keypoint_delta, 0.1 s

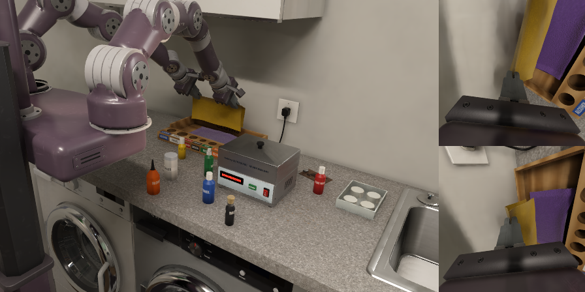R 78 404 1336, 41 70 58, -39 71 -58, 2. L -72 402 1437, 41 70 59, -40 72 -57, 2. Base. Camera 579, 2 40 92, 100 -5 0

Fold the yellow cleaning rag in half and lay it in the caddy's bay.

R514513513502497501506492507 L513512516503494506499500500 B500500500
